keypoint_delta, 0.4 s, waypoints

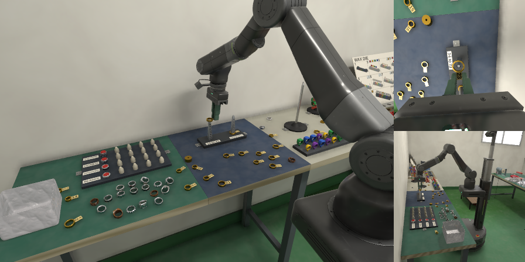R 66 435 958, -8 100 -3, -39 0 92, 13. Base. Camera 1358, -2 47 88, 100 3 0

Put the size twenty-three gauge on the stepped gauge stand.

R500567501495500512505500489 B500500500
